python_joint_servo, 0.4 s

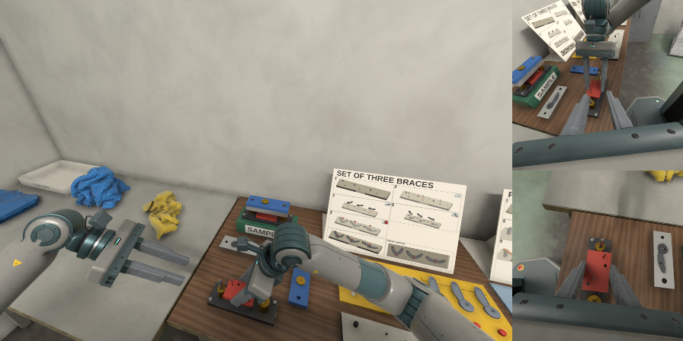R joints 49 21 -60 127 -124 93 13, 468 43 72, 14 45 -88, 96 -29 1, 52. L joints 24 53 -12 130 -76 77 -34, 446 180 195, 5 -82 -57, -100 -6 0, 38. Torso joints 688. Base. Camera 145 1 639, 87 0 -49, 0 -100 0
right.servo_j([0.848, 0.374, -1.047, 2.220, -2.170, 1.626, 0.218])
right.gripper.move(0.052)
left.servo_j([0.414, 0.922, -0.214, 2.264, -1.328, 1.351, -0.598])
left.gripper.move(0.038)
torso.move(0.688)
base.move(0.000, 0.000, 0.000)

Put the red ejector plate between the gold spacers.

right.servo_j([0.818, 0.397, -1.052, 2.202, -2.175, 1.584, 0.176])
right.gripper.move(0.042)
